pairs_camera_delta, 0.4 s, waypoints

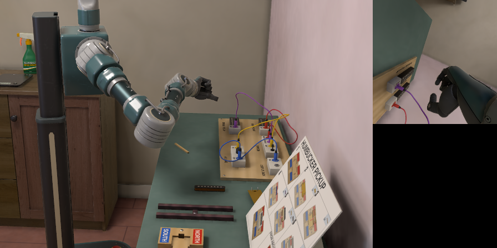R 112 -101 1917, 90 23 37, -29 -29 91, 13, tips 17 27 106, 18 67 108, 6 43 74, -10 40 66, -21 39 60. Base. Camera 713, 2 -94 -34

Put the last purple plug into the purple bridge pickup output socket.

position x=-27 y=-37 z=-18 rotation rx=+0.0 ry=-0.1 rz=-0.8 grip=+1 thumb thumb_x=-1 thumb_y=-1 thumb_z=+0 index index_x=+0 index_y=+0 index_z=+0 middle middle_x=+0 middle_y=+0 middle_z=+0 ring ring_x=+0 ring_y=+0 ring_z=+0 little little_x=+0 little_y=+0 little_z=+0 | base forward=+0 left=+0 turn_left=+0.0
